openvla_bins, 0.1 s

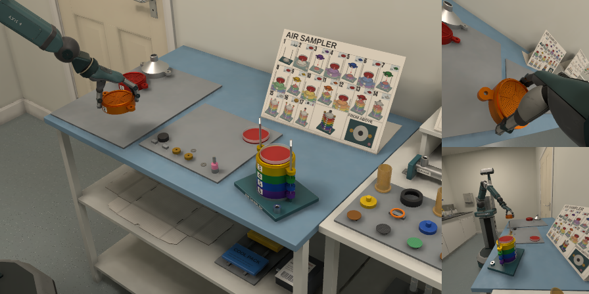R -333 -144 1930, 6 83 56, 96 -20 21, 96, tips 16 -3 125, 21 113 119, 4 112 121. Base. Camera 1085, -6 -83 -56

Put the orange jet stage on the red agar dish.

138 130 113 128 133 132 228 128 128 128 128 128 128 128 128 128 128 128 128
